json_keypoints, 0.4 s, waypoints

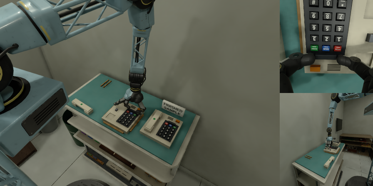R 585 -159 56, -9 5 -100, 19 98 3, 46, tips 0 -36 158, 30 123 159, 0 33 161, -30 119 162. Base. Camera -98 -452 896, 69 25 -68, 37 -93 3
{"arm": {"points": [595.7, -164.5, 175.6, 579.4, -191.4, 55.3, 591.6, -126.7, 57.1], "thumb": [0.0, -36.5, 158.4], "index": [30.3, 122.8, 158.8], "middle": [0.0, 32.6, 160.9], "ring": [-30.3, 119.3, 161.8]}, "base": [0.0, 0.0, 0.000]}

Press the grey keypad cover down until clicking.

{"arm": {"points": [595.9, -164.5, 180.4, 579.3, -192.8, 60.0, 592.0, -125.5, 61.9], "thumb": [0.0, -37.2, 157.4], "index": [30.3, 124.0, 157.7], "middle": [0.0, 34.5, 160.3], "ring": [-30.3, 123.7, 158.0]}, "base": [0.1, 0.0, 0.001]}
